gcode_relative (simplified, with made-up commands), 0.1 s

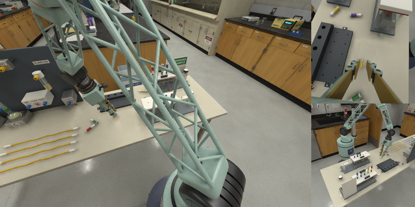R 655 160 63, -5 -29 -95, -99 12 1, 28. Base. Camera 50 170 682, 61 -35 -71, -50 -87 0

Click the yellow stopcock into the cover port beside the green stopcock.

G91 G1 X0.6 Y6.8 Z3.7 A-6.9 B0.6 C0.4 S27.9
